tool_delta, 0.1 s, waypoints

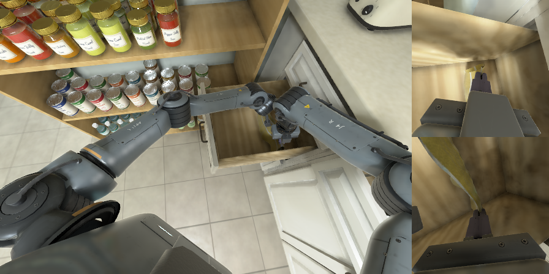R 357 611 219, 33 94 -9, 94 -34 -3, 2. L 321 611 428, 42 72 55, 91 -35 -23, 2. Base. Head 31 69. Camera 1208, 0 93 36, 100 0 0

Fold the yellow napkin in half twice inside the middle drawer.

R500507495497499502503 L505509498497501499503 B500500500
